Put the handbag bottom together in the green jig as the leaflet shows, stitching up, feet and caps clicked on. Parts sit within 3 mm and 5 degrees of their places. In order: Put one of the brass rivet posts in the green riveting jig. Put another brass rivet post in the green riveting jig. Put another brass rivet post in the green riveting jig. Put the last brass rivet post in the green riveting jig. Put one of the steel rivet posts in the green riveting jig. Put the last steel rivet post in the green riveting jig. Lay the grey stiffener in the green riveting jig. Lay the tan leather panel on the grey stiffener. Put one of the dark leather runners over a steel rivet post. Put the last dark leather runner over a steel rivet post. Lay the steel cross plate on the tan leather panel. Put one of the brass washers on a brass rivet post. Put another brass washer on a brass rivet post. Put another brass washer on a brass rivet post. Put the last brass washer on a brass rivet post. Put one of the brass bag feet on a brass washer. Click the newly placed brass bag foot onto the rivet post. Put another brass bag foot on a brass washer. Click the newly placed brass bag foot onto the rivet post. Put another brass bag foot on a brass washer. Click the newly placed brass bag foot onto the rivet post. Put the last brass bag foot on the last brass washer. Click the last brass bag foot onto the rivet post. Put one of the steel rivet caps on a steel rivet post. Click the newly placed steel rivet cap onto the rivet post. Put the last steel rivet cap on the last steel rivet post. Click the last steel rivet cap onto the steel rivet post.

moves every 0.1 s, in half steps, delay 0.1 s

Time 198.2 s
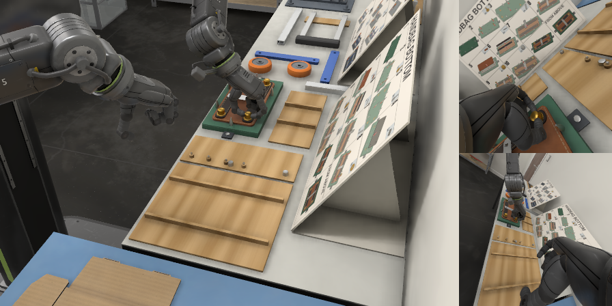C538 R468615415500600501580499559039t513504597i513574598m505537563r492534555l482533550e383577369 L508660491500600500405500532005t515474590i515450592m505463556r492465550l482466545e482587569

Lt500498500i500502499l500500501
L499500502t500499500i500501500l500500501
Lt500501500i500499500l500500499
Lt500501500l500500499
Lt500502500i500498500
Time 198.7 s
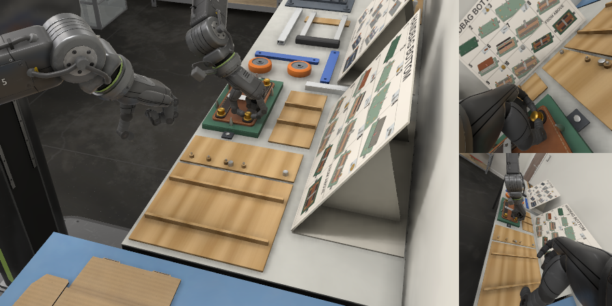C538 R468615415500600501580499559039t513504597i513574598m505537563r492534555l482533550e383577369 L508660491500600500405500532006t515475591i515449592m505463556r492465550l482466545e482587569

L499500502t500503500i500497500
hold
Lt500500499i500497500m500500502r500500501l500500501
Lt500498500m500500504r500500502l501502502
Li500499499m500500505l501502503
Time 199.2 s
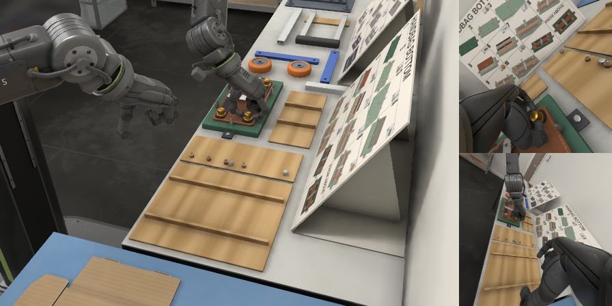C538 R468615415500600501580499559039t513504597i513574598m505537563r492534555l482533550e383577368 L508660491500600500405500532011t514478590i515445592m505463557r492465551l482466545e482587569

L499496502
L498486504m500500502r500500502
L498474504t500498500i500503500m500500501r500501503l500499503
L498476504t500496500i500505500m500500501
Lt500496500
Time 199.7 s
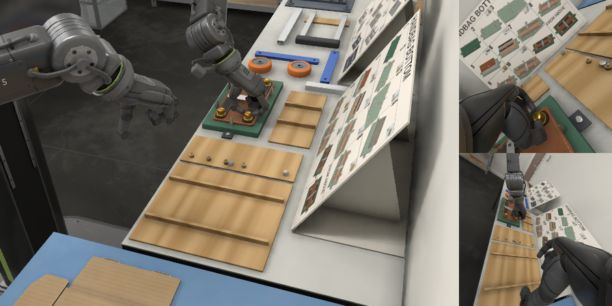C538 R468615415500600501580499559039t513504597i513574598m505537563r492534555l482533550e383577369 L508658491500600500405500532008t515475591i515446592m505464562r492465554l482468549e481586570

Li500505500
Lt500498500i500504500
hold
Lt500498500i500502500
Lt500497500
Lt501498498i501504498l500500499
